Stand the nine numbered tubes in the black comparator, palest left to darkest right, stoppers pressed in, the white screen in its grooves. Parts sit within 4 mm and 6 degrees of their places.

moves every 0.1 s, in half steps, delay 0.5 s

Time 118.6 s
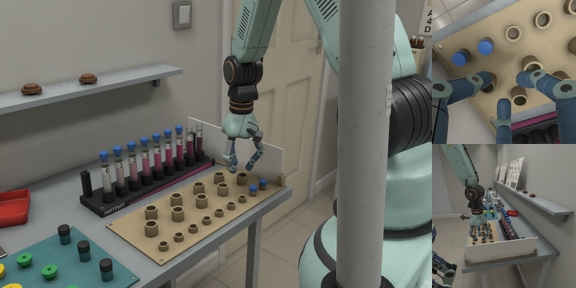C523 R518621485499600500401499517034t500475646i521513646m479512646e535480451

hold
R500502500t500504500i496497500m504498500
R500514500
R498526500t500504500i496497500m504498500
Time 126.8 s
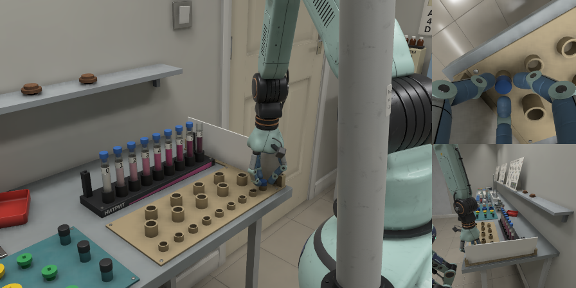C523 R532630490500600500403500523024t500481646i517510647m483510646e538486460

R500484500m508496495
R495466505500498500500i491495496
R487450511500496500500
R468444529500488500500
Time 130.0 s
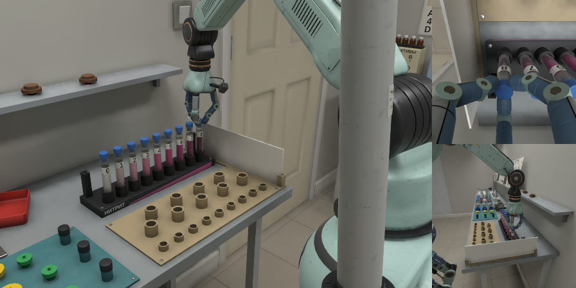C523 R488601526498600501404499471014t500486645i513507645m486508645e526494461

Rt500517491i477487485m522487486
R500498500
hold
R500500500t500513494i482490490m517490490
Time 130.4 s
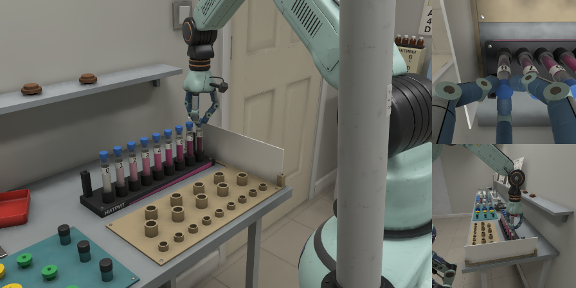C523 R488600526499600500404499472014t500486645i513507645m486508645e526493460

R500506500t500505498i494496497m506496497
R500512500t500499500i501500500m499501500
R500510500t500497500i502502500m498502500
Rt500497499i502502499m498502499
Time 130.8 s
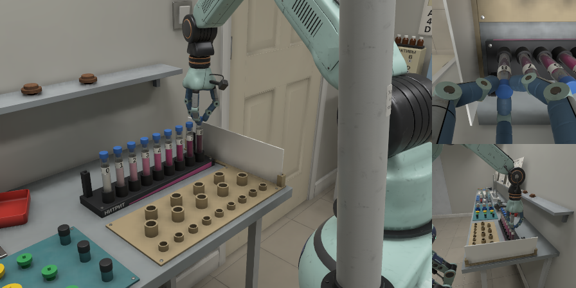C523 R488599526499600501404499472015t500485645i513507646m486508646e526492460

R500500500
R500494500m499500500
R500480500t500499501i502501501
R502468499500502500500t500498501i502501501m499500501
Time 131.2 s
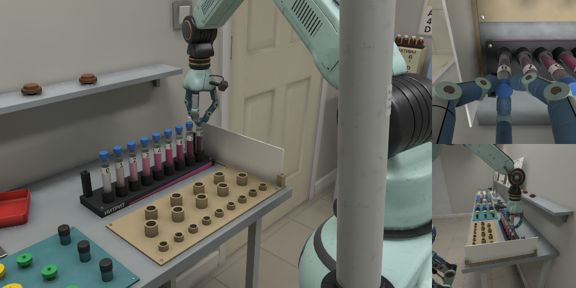C523 R488601526499600500404499472018t500484646i514508646m484509646e526493460

R511476498500516500500i502501501
R518490500500530500500
R522498501500536500500i501500500m499500500
R523498499500538500500t500499500i501500500
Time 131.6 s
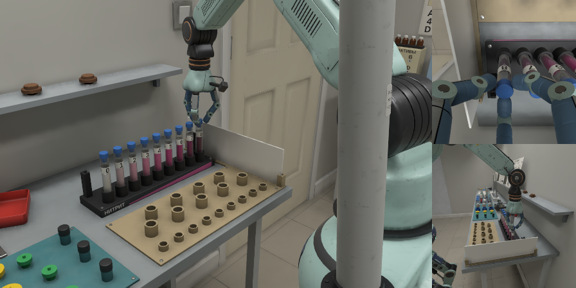C523 R488600526499600500404499472022t500481645i516510645m483510646e526492460

R523498499500538500500
R525500500498538500500
R525500500498538500500
R523502499500538500500
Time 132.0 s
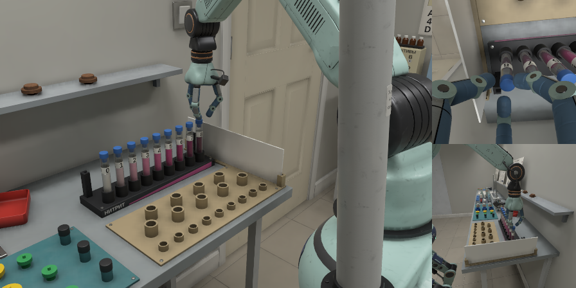C523 R490595526499600501401499486026t500479646i518511646m482510646e528490459

R521504499500538500500
R521504499500538500500
R521506499500538500500
R518508500500536500500
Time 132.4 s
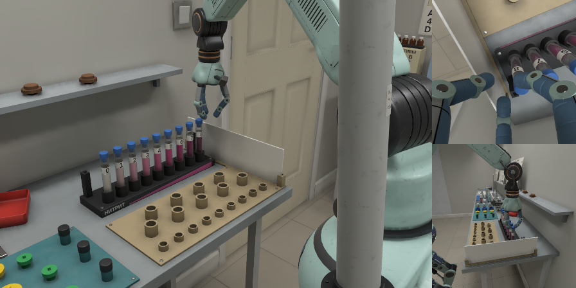C523 R496595526499600500401499515027t500479646i518511646m481510646e531488458

R518510500500538500500
R519512498500538500500
R519512498500538500500
R516514500500536500500
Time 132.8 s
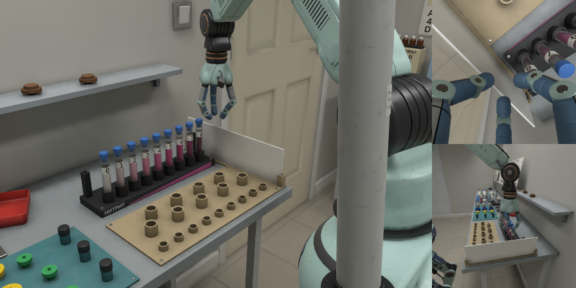C523 R500596526499600501410499543027t500479646i518511646m481510646e533487458

R516518500500536500500
R516518500500538500500
R515516499500538500500
R515518499500538500500
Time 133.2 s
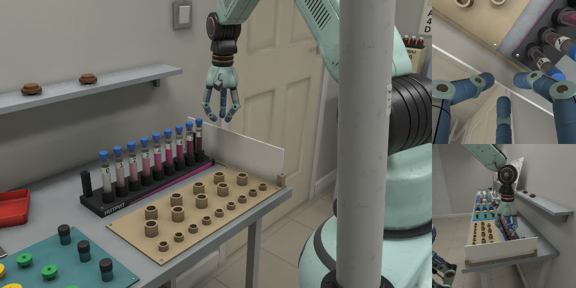C523 R504598526499600501426499567027t500479646i518511646m481510646e534486458

R516518500500536500500
R514514501500530500500
R508508500500518500500
hold
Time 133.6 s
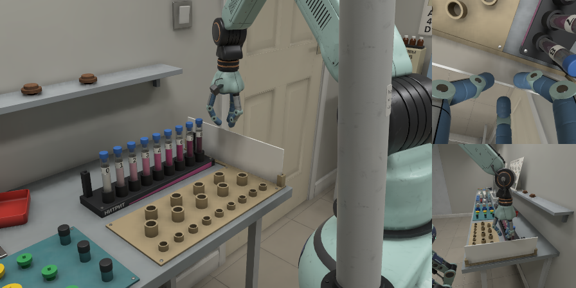C523 R508602526499600501448499585027t500479646i518511646m481510646e535487460

hold
hold
R496520501t500504500i496498500m504498500
R495540503
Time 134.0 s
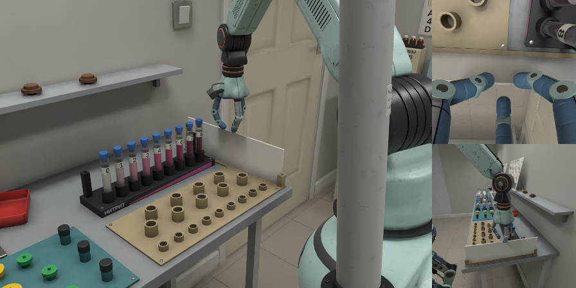C523 R511605526499600501470499596027t500479646i518511646m481510646e536488461

R495542503t500504500i496497500
R498530501500498502500t500504500i496497500m504498500
R500516500t500504500i496497500m504498500
R502504500500500500500t500504500i496498500m504498500
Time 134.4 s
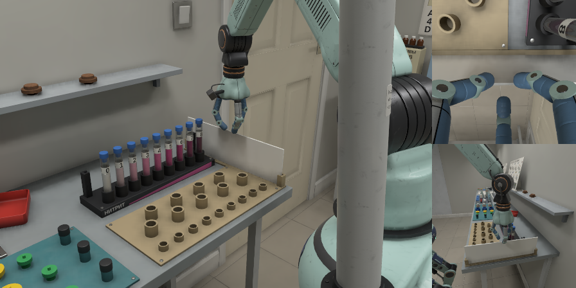C523 R511607525499600501471499596025t500479646i518510647m482510646e535489461

Rt500504500i495498500m504498500
Rt500504500i495498500m504498500
Rt500504500i495497500m504498500
Rt500504500i500500499m500500499
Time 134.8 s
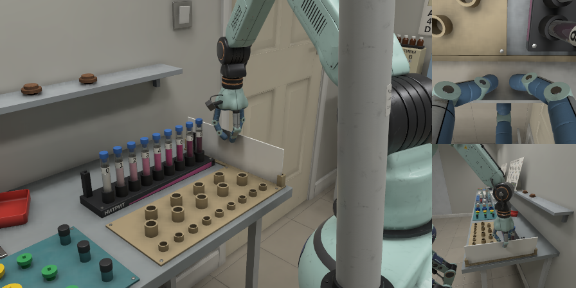C523 R511614526499600501471499596014t500485646i513507647m487508646e534492464

Rt500505500m500500499
Rt500505500
R498498500t500504498i494497498m506496497
R498484500t500510494i485492492m515491492
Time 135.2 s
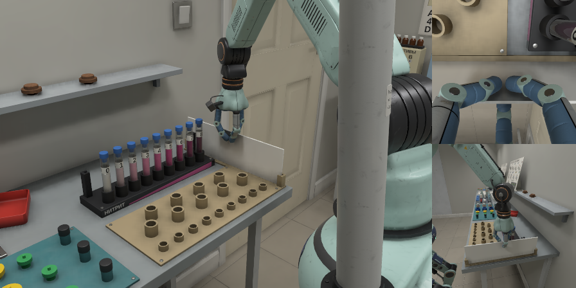C523 R511614526499600501471499596006t500489647i509505648m489506647e534492464

R500464500t500516489i478487485m523486484
R500434500t500517488i478487483m524486482
R500408498
R500394500500498500500m523487483
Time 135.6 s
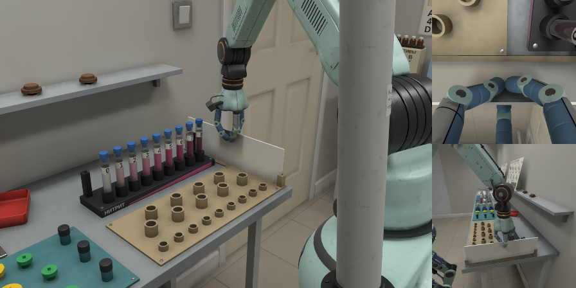C523 R511614526499600501471499596005t500493647i508505646m488507647e534492464

R500392500500494500500
R496396499500484500500
R491402496500474500500
R482428491498470500500
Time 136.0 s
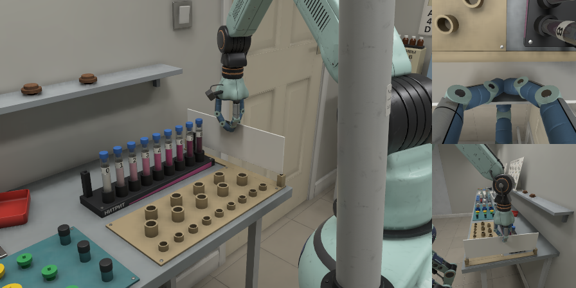C523 R510600526499600501471499596000t500494646i505503645m490505646e536486459

R471454491499468498500
R460476488500466498500
R454488485500464500500
R449494481500464500500
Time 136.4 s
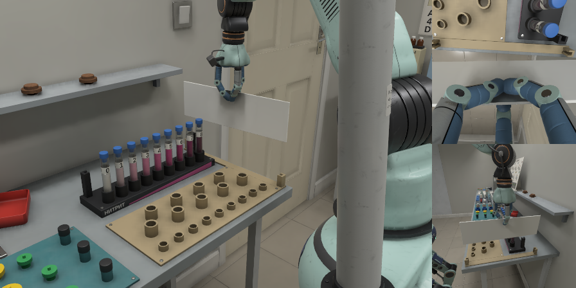C523 R509578525498600501460498592000t500493645i505503645m490505646e540478451

R447498481500464500500
R445500482500464500500
R445500482500464502500
R445500480500464502500
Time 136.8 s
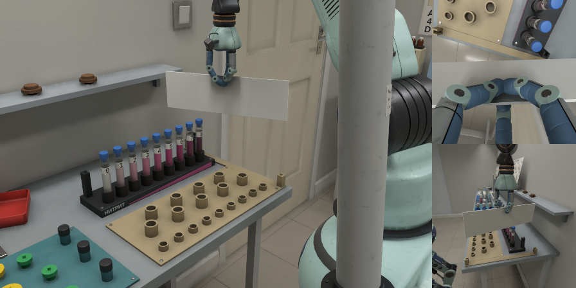C523 R501571523499600501438499578000t500493645i505503645m490505646e537477448

R445500480500464500500
R445498480500464500500
R445498482500464500500
R445500482500464500500
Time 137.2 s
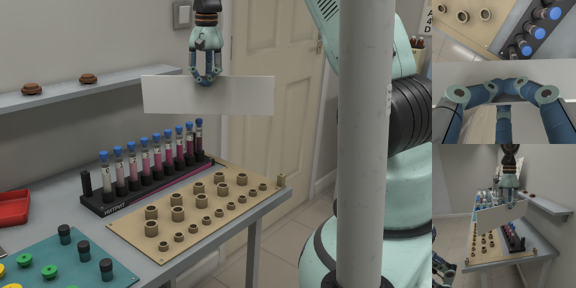C523 R489571519499600500419499558000t500493645i505503645m490505646e533479448

R445500482500464500500
R445498480500464502500
R445500480500464502500
R447500483502464500500
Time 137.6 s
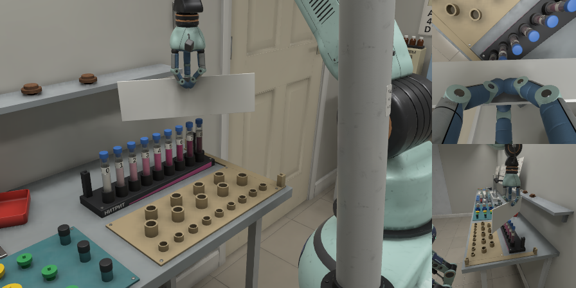C523 R477571515499600500406499534000t500493645i505503645m490505646e527481447

R448504483502464500500
R452512484500464500500
R460522486500468500500
R468546488501478502500
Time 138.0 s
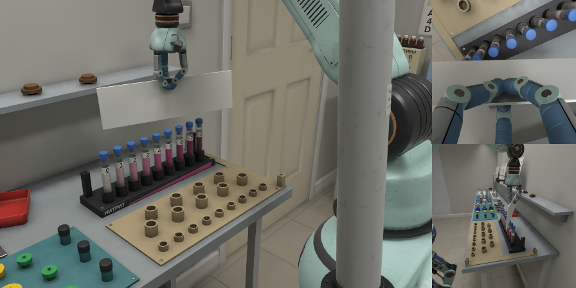C523 R465571510499600500400499507000t500493645i505503645m490505646e521485447

R474564489503486505500
R483560492503492505500
R491542496503494503500
R499520498
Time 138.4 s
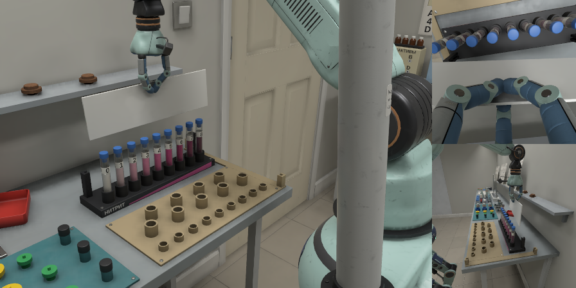C523 R455574507499600500402500481000t500493645i505503645m490505646e515489447

R500504500
hold
hold
R501510502498500501500
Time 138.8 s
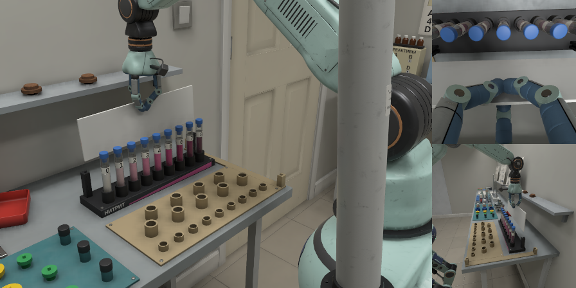C523 R450586506497600502404498473000t500493645i505502645m490505646e512492448

R503522505496500501500
R503526503
R502522500
R500516498
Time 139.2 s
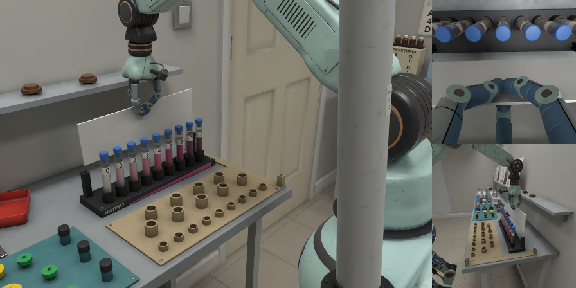C523 R450587506497600503404498473000t500493645i505502645m490505646e512493448

R499512498
R495508495
R494504492
R495504495498500501500
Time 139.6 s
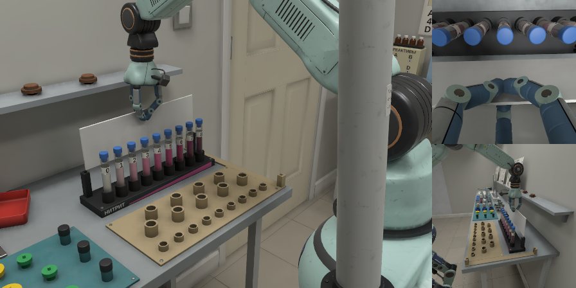C523 R451592506496600501404497473000t500493645i505503645m490505646e511495450

R500508500
R503514503498500501500
R503514503497500503500
hold
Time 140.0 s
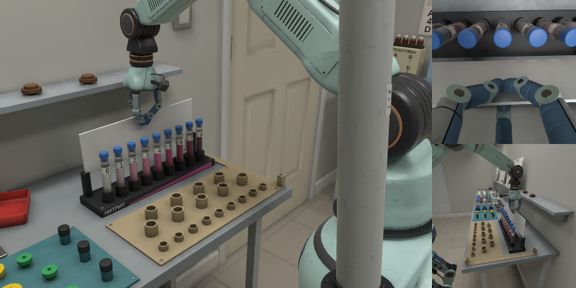C523 R450594505496600501404497473000t500493645i505502645m490505646e511496450

R500500500
hold
hold
R501510502
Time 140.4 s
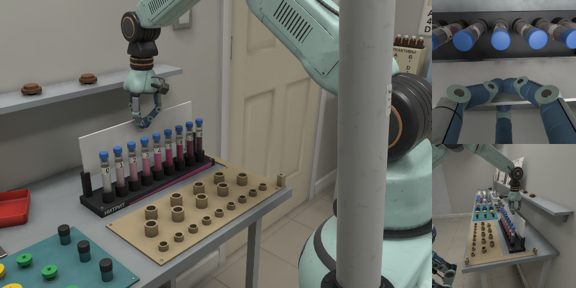C523 R450597505495600499404495473000t500493645i505502645m490505646e511497451

R503524503498500501500
R503540503
R501550502
R500544500
R500530500
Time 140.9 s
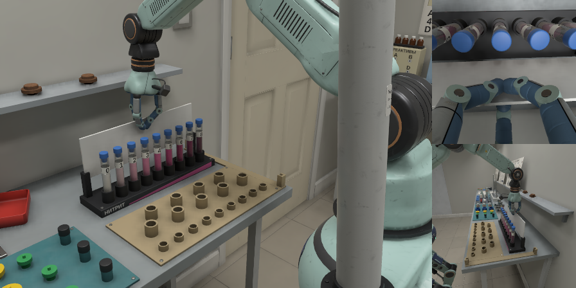C523 R450597505494600499404494473000t500493645i505502645m490505646e511497452

R500516500
R502508500
hold
hold
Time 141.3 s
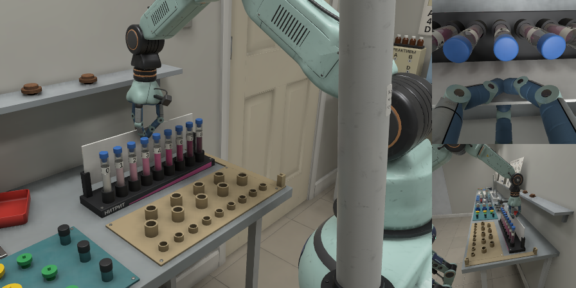C523 R451607506494600497404493473000t500493645i505502645m490505646e509502454

R500502500
hold
Rt500513493i484491489m518490489
R500500500t500504498i494497497m506496497
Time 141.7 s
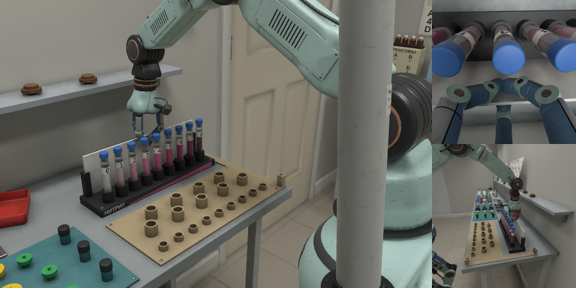C523 R451610506494600497404493473000t500493645i505502645m490505646e508503455

Rt500499500i501500500m499500500
Rt500497500i503502500m498502500
Rt500496499i504503499m496502499
R500500500t500484500i515509500m486509499
Rt500478501i519512502m481511500
R500496500i516510502m488507501
R500490500
R500472500
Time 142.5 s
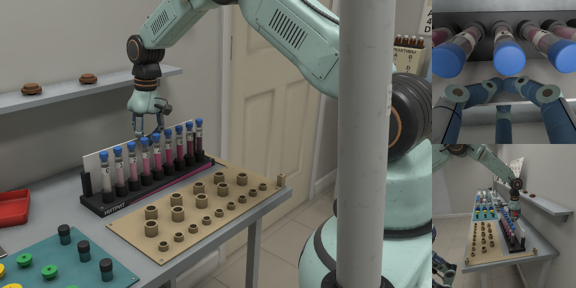C523 R451610506494600497404493473006t500490646i508503645m488507646e508503455

R500450500
R500430500
R503420497500498498500
R514416485501498496500
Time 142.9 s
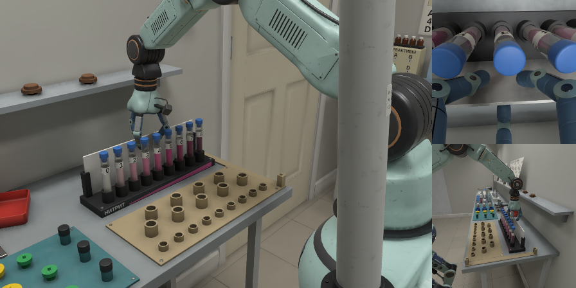C523 R451609506494600497404493473046t500469647i526515647m472516646e509502454

R525414473503500495500
R538418462
R544424455501498496500
R546430456499498496500
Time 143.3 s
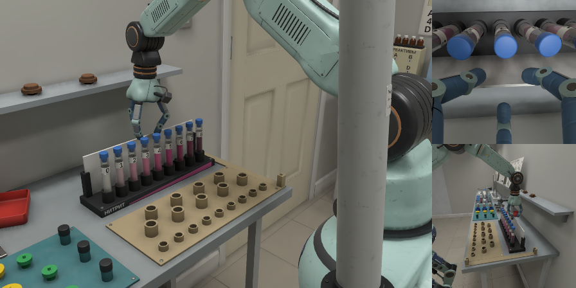C523 R451597506494600498404493473048t500468647i528516647m472516647e512496451

R541436459499498496500
R530450468501500496500
R519470480501500496500
R508488492
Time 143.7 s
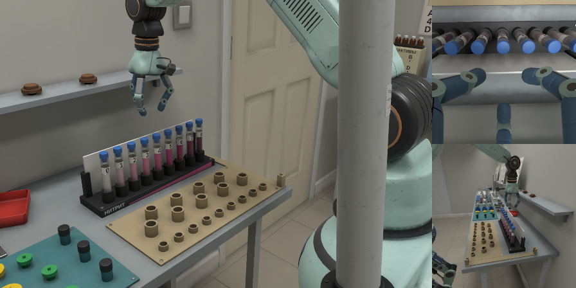C523 R457579499496600500404496472048t500468647i528516647m472516647e520482442

R502496499
hold
hold
hold
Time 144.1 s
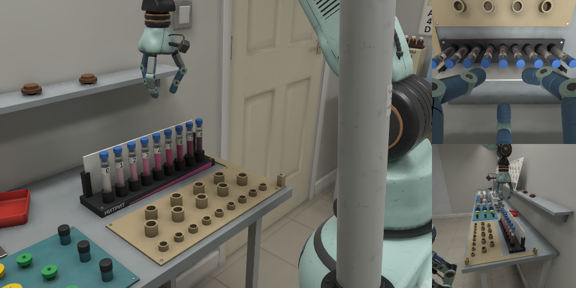C523 R465567491499600501404499471048t500468647i528516647m472516647e527474435

hold
hold
hold
hold
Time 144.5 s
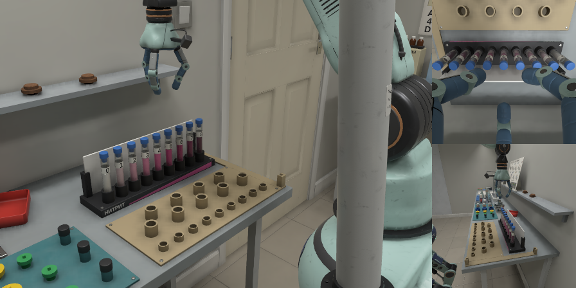C523 R466566491499600500404499471048t500468647i528516647m472516647e527474435

hold
hold
hold
hold
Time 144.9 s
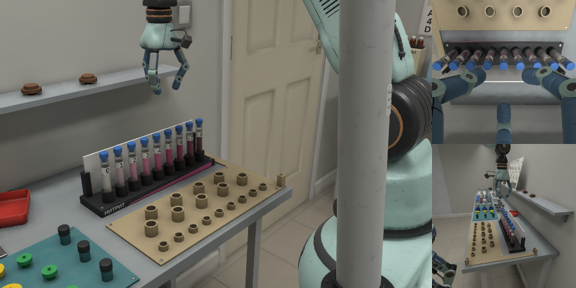C523 R466566491499600500404500471048t500468647i528516647m472516647e527474435

hold
hold
hold
hold
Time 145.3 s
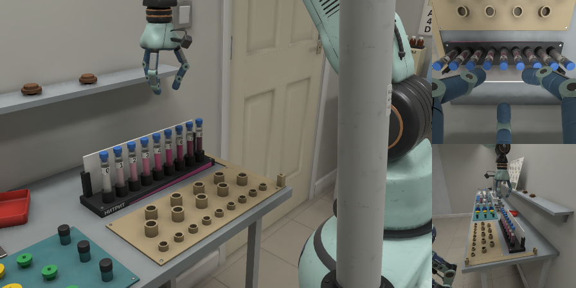C523 R466566491499600500404500471048t500468647i528516647m472516647e527474435

done
